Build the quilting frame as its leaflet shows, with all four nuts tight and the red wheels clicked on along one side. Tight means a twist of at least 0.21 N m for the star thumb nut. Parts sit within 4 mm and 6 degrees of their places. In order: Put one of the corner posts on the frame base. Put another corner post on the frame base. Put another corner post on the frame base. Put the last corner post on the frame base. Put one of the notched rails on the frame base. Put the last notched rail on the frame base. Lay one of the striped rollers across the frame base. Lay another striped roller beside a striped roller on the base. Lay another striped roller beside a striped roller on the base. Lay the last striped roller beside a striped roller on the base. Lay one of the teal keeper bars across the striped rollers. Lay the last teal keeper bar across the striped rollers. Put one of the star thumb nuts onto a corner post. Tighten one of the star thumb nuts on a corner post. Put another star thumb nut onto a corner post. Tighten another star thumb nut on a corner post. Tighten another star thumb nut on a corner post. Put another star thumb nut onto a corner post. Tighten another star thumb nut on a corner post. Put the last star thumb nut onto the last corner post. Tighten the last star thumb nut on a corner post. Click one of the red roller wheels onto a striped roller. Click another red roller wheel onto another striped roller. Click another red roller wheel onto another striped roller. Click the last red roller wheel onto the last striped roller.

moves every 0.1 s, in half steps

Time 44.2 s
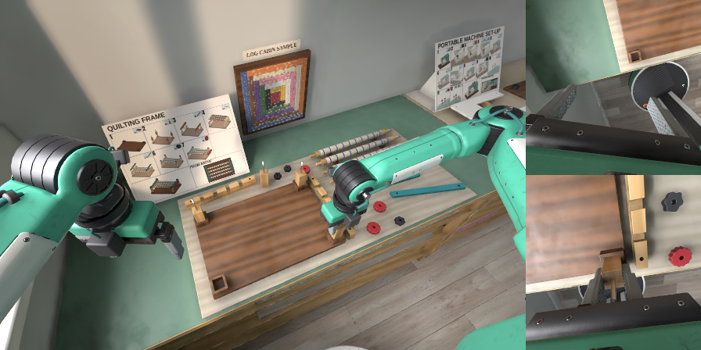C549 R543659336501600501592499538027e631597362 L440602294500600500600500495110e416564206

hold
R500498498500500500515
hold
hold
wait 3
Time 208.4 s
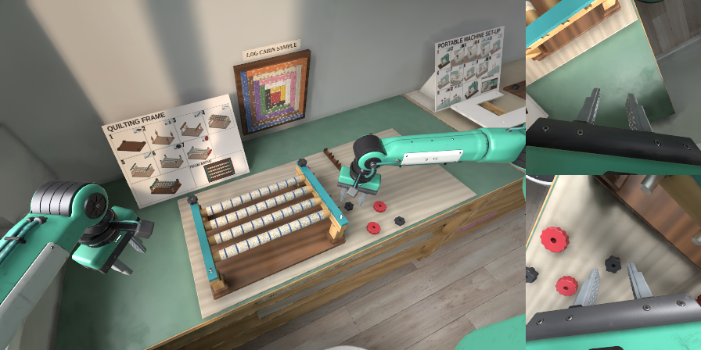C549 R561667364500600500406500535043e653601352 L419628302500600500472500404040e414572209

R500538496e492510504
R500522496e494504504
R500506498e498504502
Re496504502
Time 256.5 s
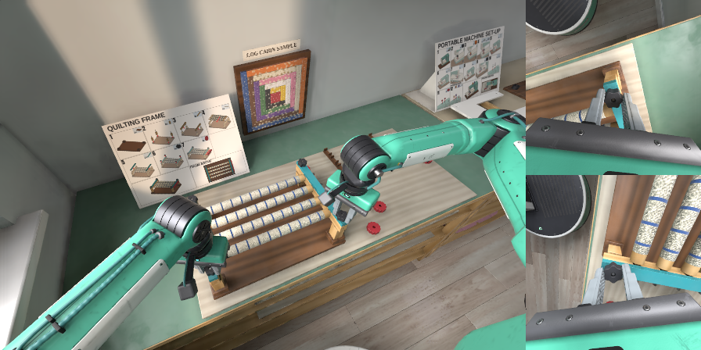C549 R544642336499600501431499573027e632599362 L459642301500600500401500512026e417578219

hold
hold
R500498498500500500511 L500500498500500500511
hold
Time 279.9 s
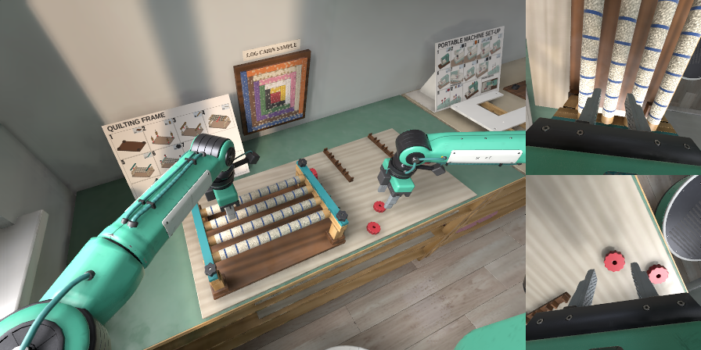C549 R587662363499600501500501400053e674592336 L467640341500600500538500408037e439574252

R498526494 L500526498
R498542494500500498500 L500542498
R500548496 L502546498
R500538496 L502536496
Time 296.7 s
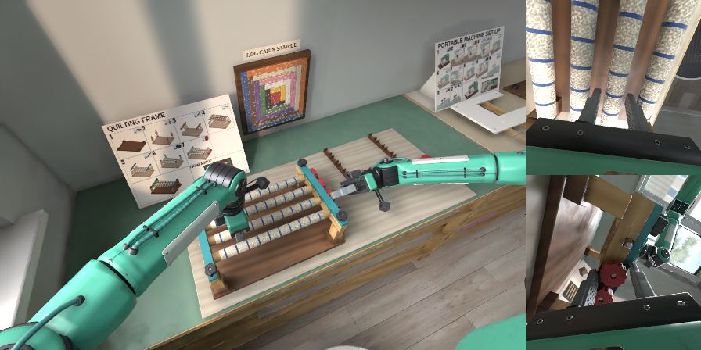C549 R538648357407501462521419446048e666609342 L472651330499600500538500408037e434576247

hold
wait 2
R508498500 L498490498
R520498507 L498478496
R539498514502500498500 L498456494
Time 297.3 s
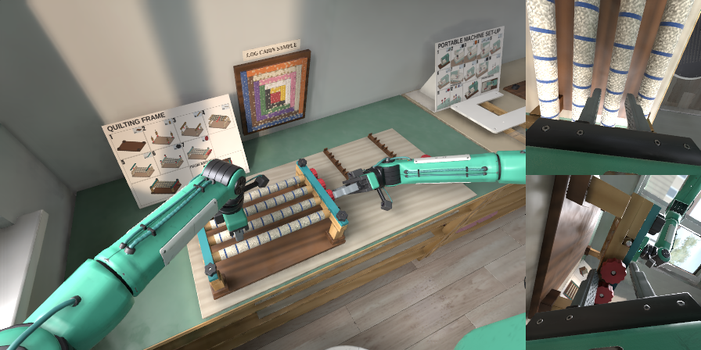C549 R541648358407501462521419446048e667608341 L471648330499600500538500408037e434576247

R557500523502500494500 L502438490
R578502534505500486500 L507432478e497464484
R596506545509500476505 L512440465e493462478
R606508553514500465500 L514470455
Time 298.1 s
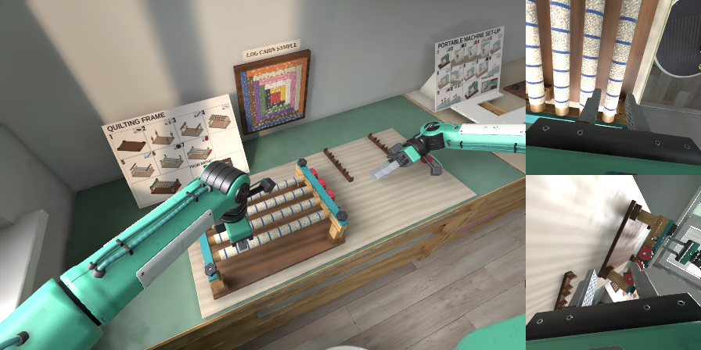C549 R583652380420550468483429431053e678585332 L475640319500600501538501408037e429569239

R615512564521500447500
R617512564521500447500
R617510564520502449500
R617510564520502449500
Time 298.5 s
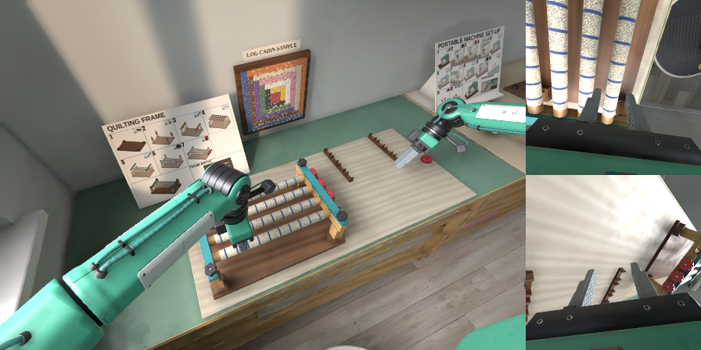C549 R608654394444580478460450423053e679579329 L476640319500600501538501407037e429569239

R619508564521500447500
R619506564521500447500
R619506564520502449500
R613508561520502451500
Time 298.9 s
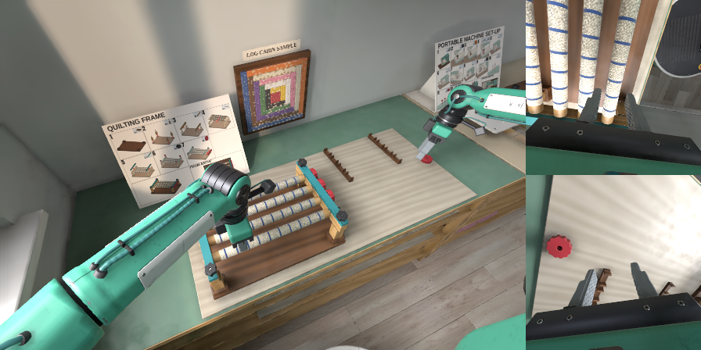C549 R633656408477597491445479419053e678576329 L475640319500600501538501407037e429569239

R601510555518500455500
R578516542516500465500
R553522527511500477500
R527520513507500488500
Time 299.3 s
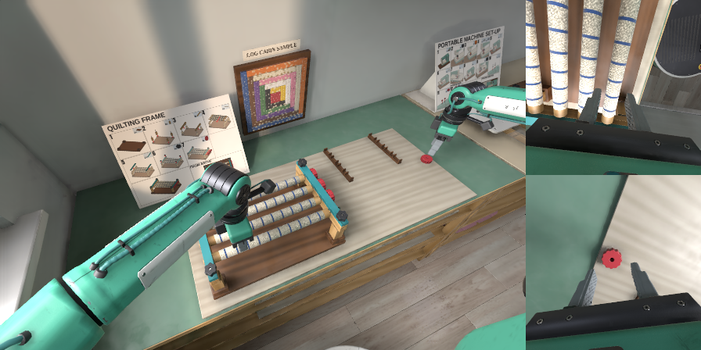C549 R648660416499600500443499418053e677578331 L476640319500600501538501407037e429569239

R508514502
R500508498500500498500
hold
hold
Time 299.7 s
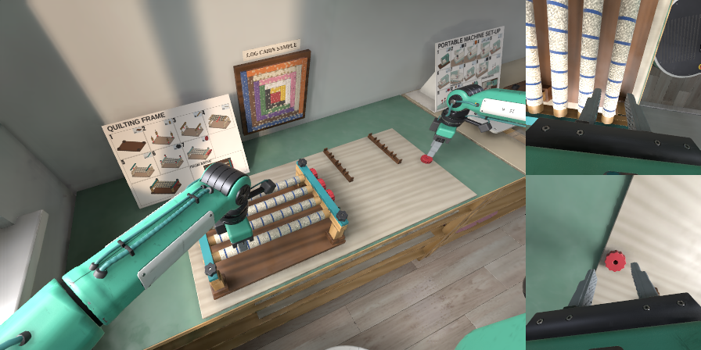C549 R648662417500600500443500418053e677579332 L475640319500600501538501407037e429569239

hold
hold
hold
R498496496
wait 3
R500510496 L500512498
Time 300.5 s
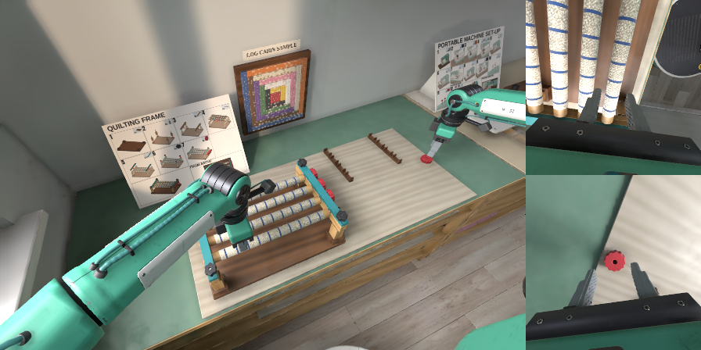C549 R648661417500600500443500418053e677579332 L475640319500600501538501407037e429569239

R498526494502498500500 L500526498
R498542494 L502540498498500500500e503520512
R498548494 L502546498e505520514
R498536496 L500536496
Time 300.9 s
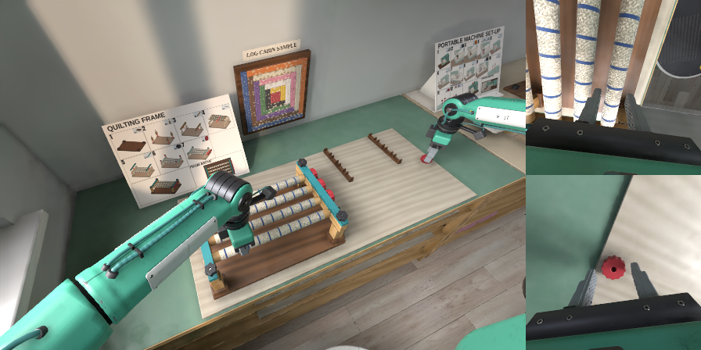C549 R648670416500600501443501418053e676582333 L476648319500600500538500407037e429573240

R500518496 L500520496
R500504496 L500506496
R500500496
hold
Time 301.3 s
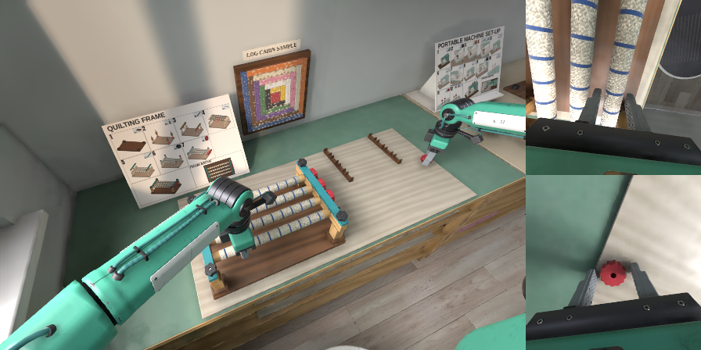C549 R648672416500600501443501418053e676583333 L476651319500600500538500407037e429574241

R500498498500500500460 L500498498500500500463
R500496498500500500460
R500496498500500500460
R500496498500500500490
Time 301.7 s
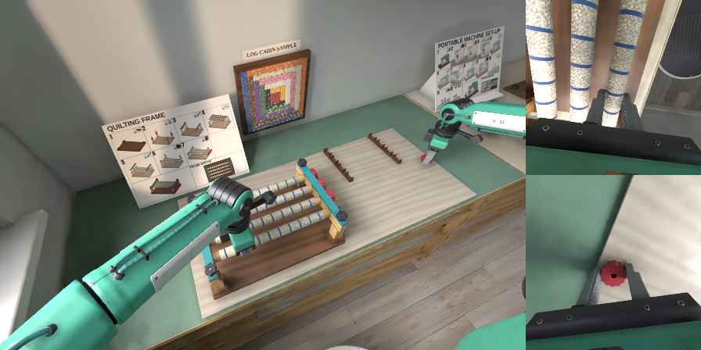C549 R648673416500600501443501418038e676584333 L476651319500600500538500407024e429574241

R500498496502500500490
R500498496502500500490
hold
hold
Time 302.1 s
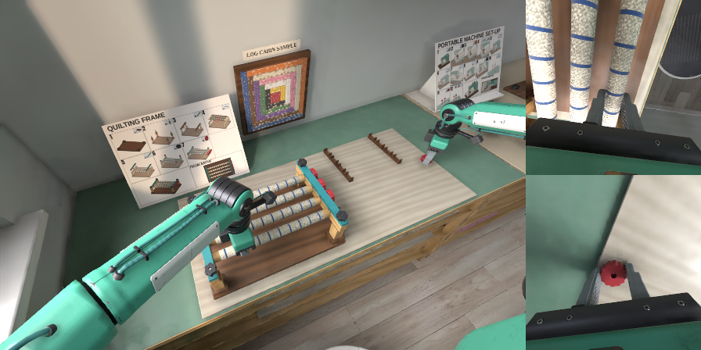C549 R648673416500600502443501418038e676583333 L476651319500600500538500407024e429574241

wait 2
R500488498
R498480496
R488468489498500504500
R475460481496500510500
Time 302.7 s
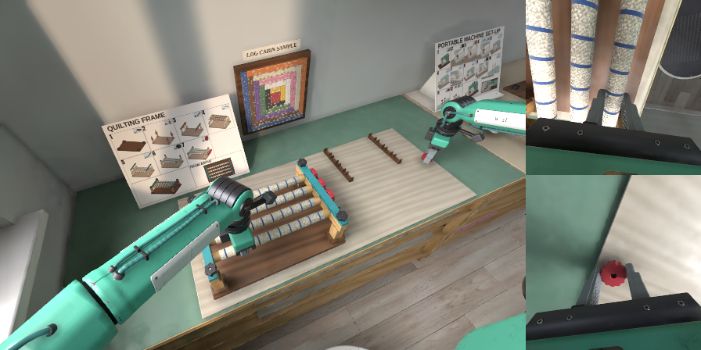C549 R647670415499600501443500418038e676581333 L476651319500600500538500407024e429574241

R450456464491500522500
R426462446486500531500
R405472431484498541500
R392480423482498547500
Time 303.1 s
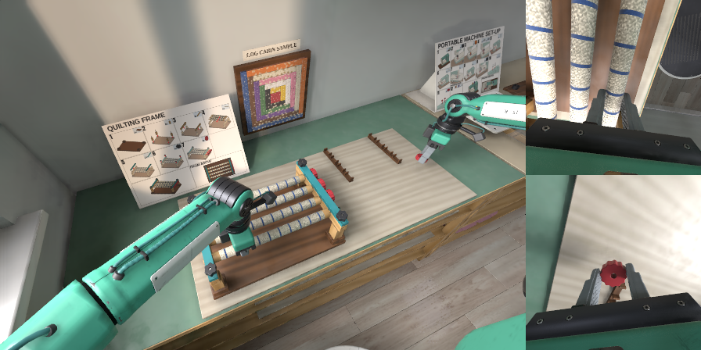C549 R633662405478597493446482418038e678575329 L476651319500600500538500408024e429574241

R386480418482500549500e511504488
R386480418480500551500
R386480418480498551500
R386480420482498551500
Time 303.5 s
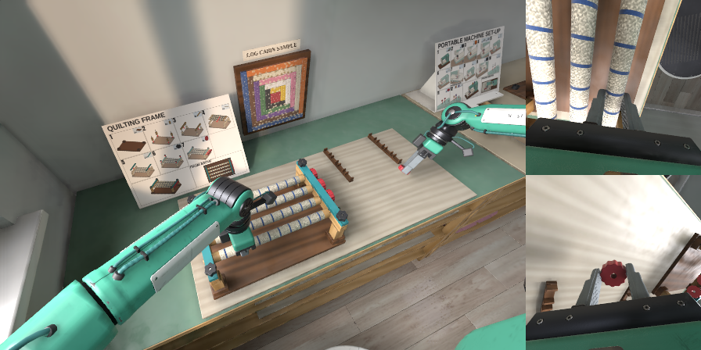C549 R609659389446582480458453422038e680575327 L476651319500600500538500408024e429574241

R386478418482498549500
R388476419480500549500
R390476421480500551500
R390476421482500551500
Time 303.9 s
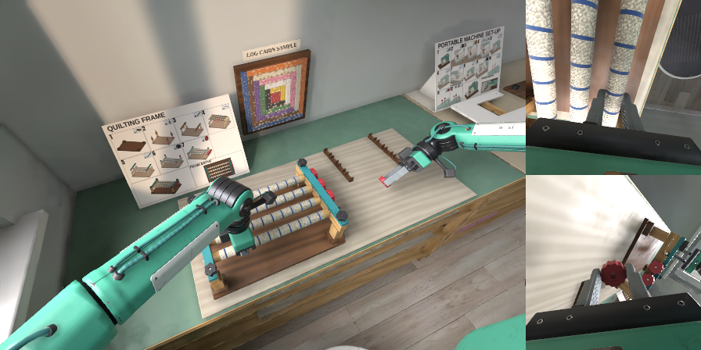C549 R585655373422555470479432430038e680579328 L476651319500600500538500407024e429575241

R390474421482498551500
R392474421482498549500
R397476425482500547500
R403478431484500543500
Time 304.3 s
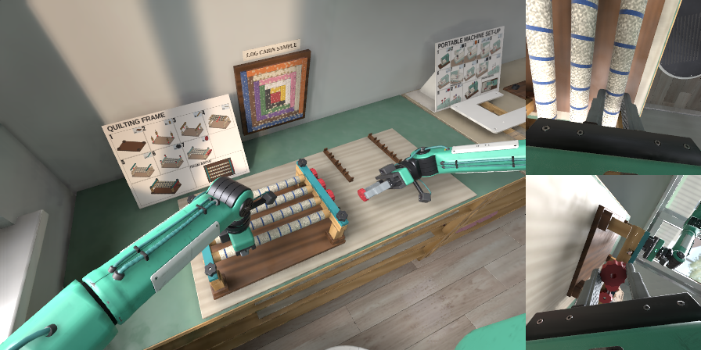C549 R563650357409520464506420440038e677589333 L476651319500600500538500407024e429575241

R417482442488500533500
R434486455491500522500
R459492472495500512500
R477496485
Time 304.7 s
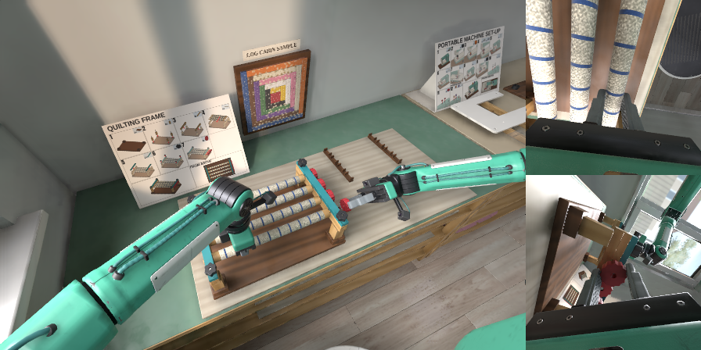C549 R549647348407501463521419445038e672598337 L476651319500600500538500407024e429574241

R490498494
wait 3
R500498496
hold
R498500496500502500500
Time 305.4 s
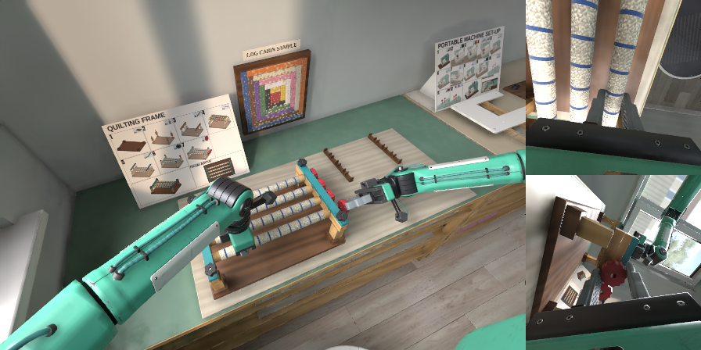C549 R547647347407501463521419445038e672599338 L476651319500600500538500407024e429574241

R496500496
R494500494
R492498494
R490498494
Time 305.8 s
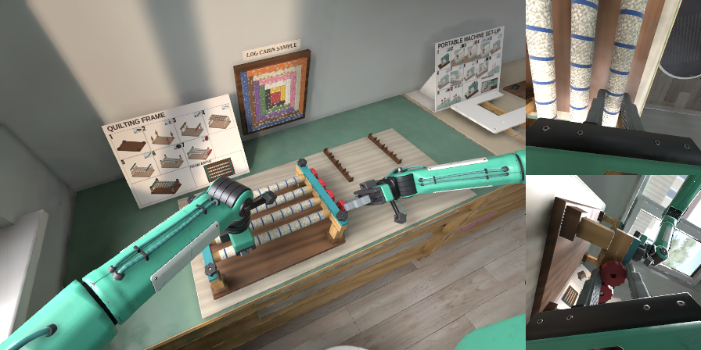C549 R546648347407501463521419445038e672600338 L476651319500600500538500407024e429574241

R490498494
R490498494
R488496493
R488496491 L502498498
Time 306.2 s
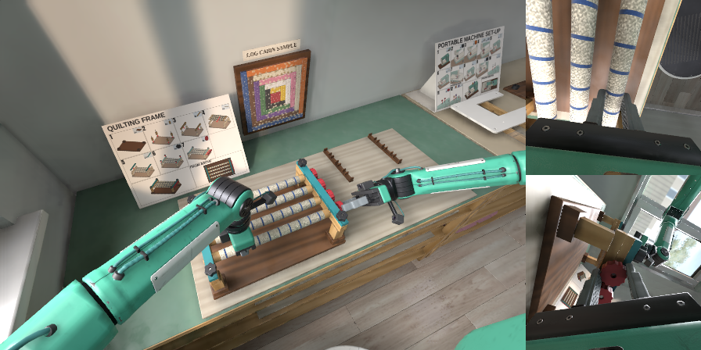C549 R544648346407501463521419445038e671601339 L476651319500600500538500407024e429574241

R488498491 L504498500
R488498491 L508498500
R484498491 L514498503
R479498489 L518498503
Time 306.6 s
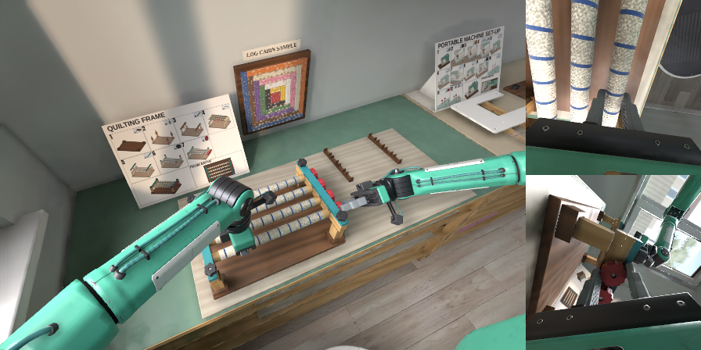C549 R543648346407501464521419445038e671602339 L476651319499600499538500408024e430574241

R479498489 L518498505
hold
L516498503
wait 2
R490498490 L512498501
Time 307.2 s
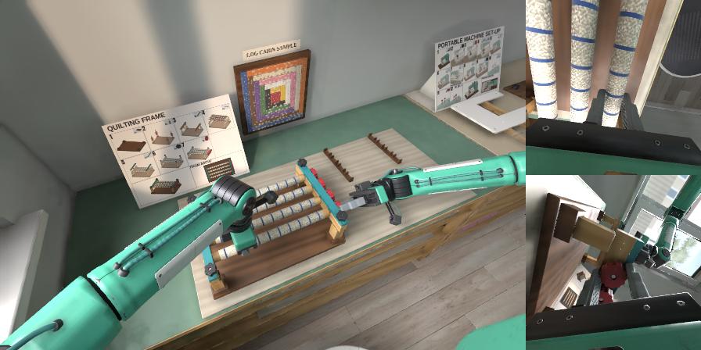C549 R543648346407501464521419445038e670602339 L476651319498600499538500408024e430574242

R494498492 L506498498
R498498494500500500500 L502498496
R502498496 L498498496
L496498496502500498500
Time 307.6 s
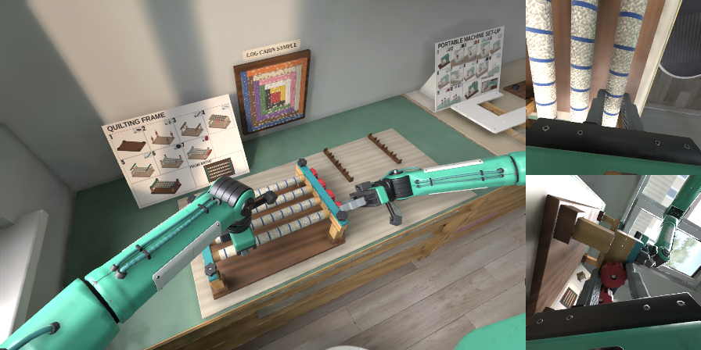C549 R543648346407501464521419445038e670602339 L476651319500600500538500407024e430575241

hold
hold
L500498498
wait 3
R502498498500500500510 L500498496500500500513
hold
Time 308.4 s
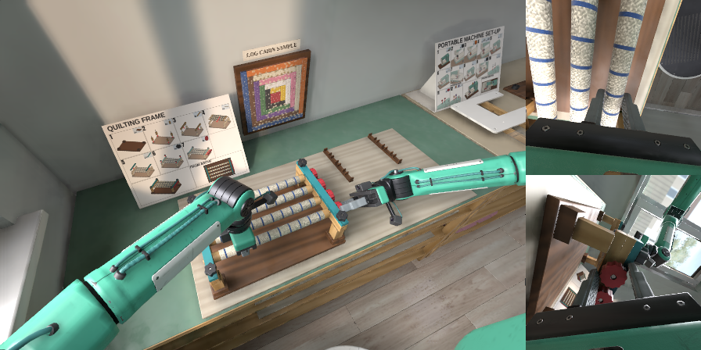C549 R543648346407501464521419445048e670602339 L476651319500600500538500407037e430575241

hold
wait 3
R506496500 L498490498
R514496503 L496480496
R532496510502500496500 L496460494
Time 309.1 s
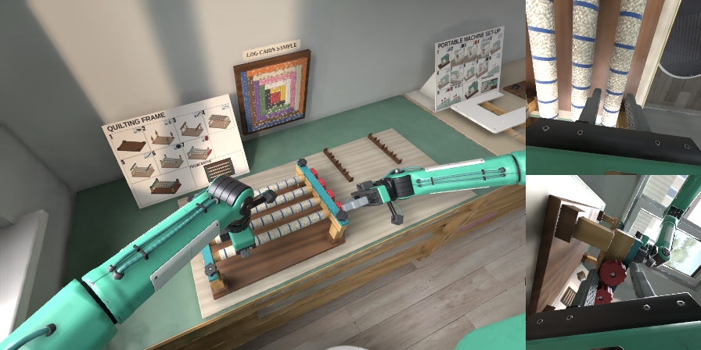C549 R544648346407501464521419445048e671601339 L476649319500600500538500407037e429574241

R547496514504500492500 L497444486
R557490517509500478500 L492432468e489464469
R557484515516500461500 L487434443e478462449
R550474510523498443500 L480446417e467466428
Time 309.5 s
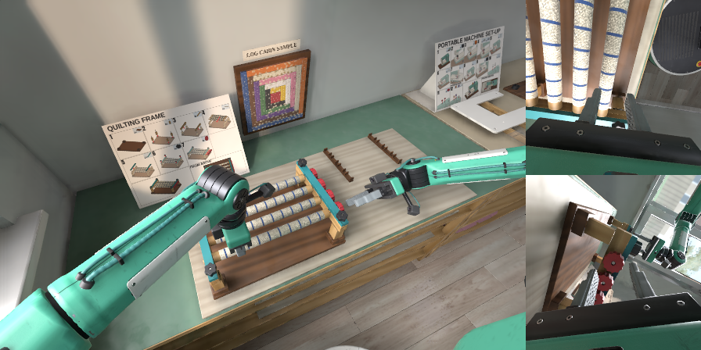C549 R556646350408518465508420440048e677589333 L474636313500600500538500407037e427567234

R542468506527498429500 L475462399
R536466506530500421500 L473472399
R536466506532502421500e495428488 L476478407500500500500
R536466508530500425500e484446505 L483484429
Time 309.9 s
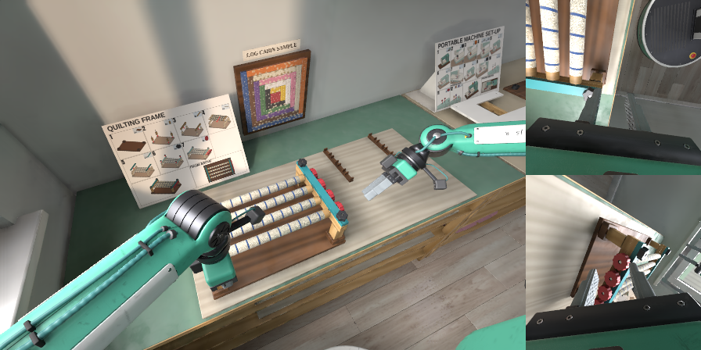C549 R564639351432568474470441425048e680573327 L469630293500600501538501407037e419563215

R536468508527500431500e479484521 L490490455
R533468512525502437500e476518535 L493494474
R530470509523502445500e474526541 L497496484
R528472507518502455500e466496534
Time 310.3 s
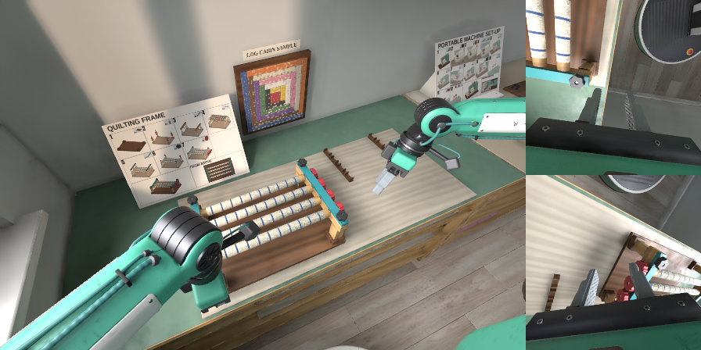C549 R570633353470595489450475417048e675571332 L468628286500600500538501407037e417563209

R526474503516500461500e455432520
R520474499514500465500e447396510
R514478499511500471500e446406505
R508486498507498480500
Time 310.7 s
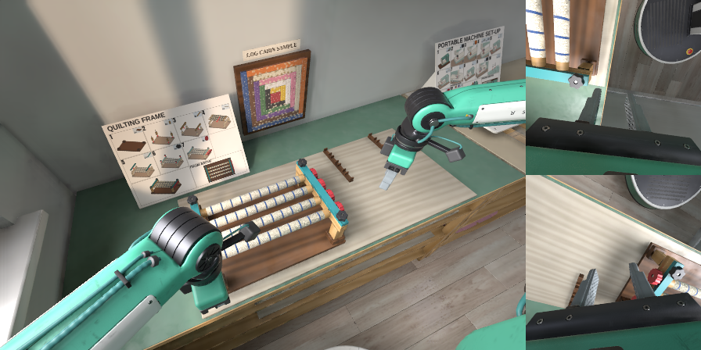C549 R575628354496600499445497416048e666556334 L468629286500600500538500407037e417563209

R504492498504498490500
R502496498
hold
hold
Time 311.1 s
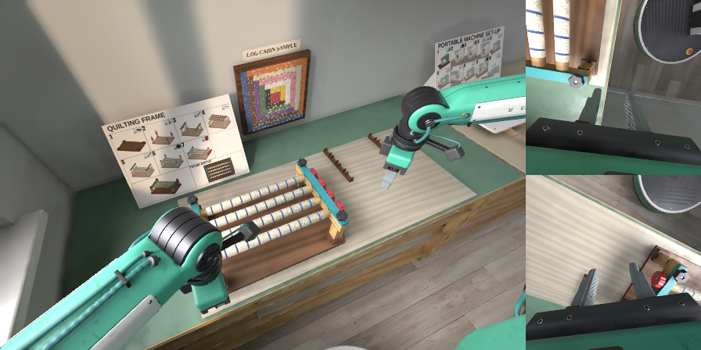C549 R575628354500600501446501416048e663552334 L468628286500600500538500407037e417563209

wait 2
R502498498
hold
R502498498
hold
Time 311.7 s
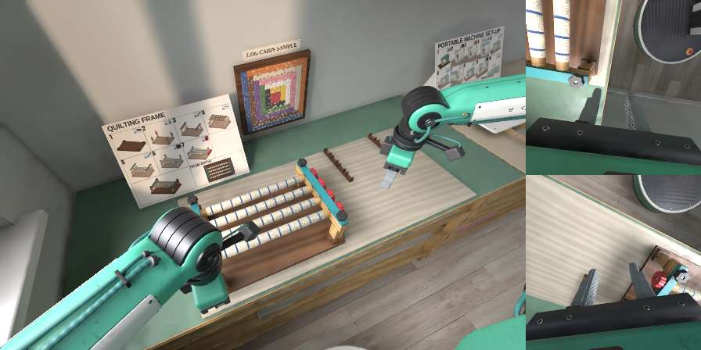C549 R575628355500600501446501416048e664552334 L468628286500600500538500407037e417563209

hold
hold
hold
hold
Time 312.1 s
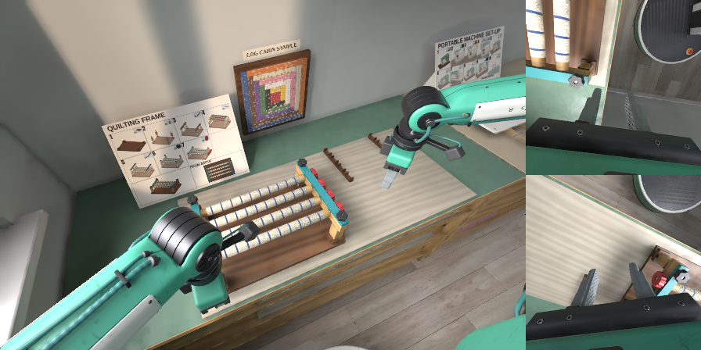C549 R575628355500600501446501416048e664552334 L468628286500600500538500407037e417563209

hold
hold
hold
hold
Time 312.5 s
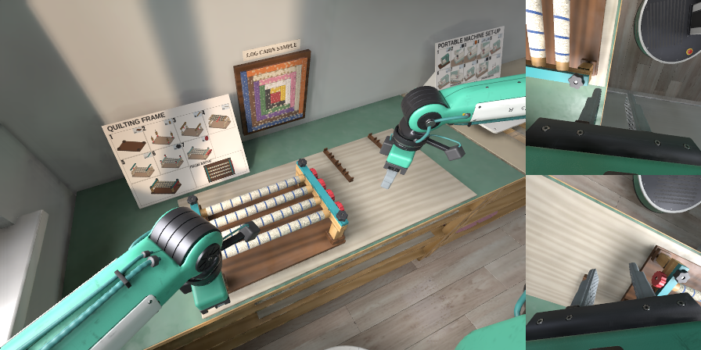C549 R575628355500600501446501416048e664552334 L468628286500600500538500407037e417563209

done
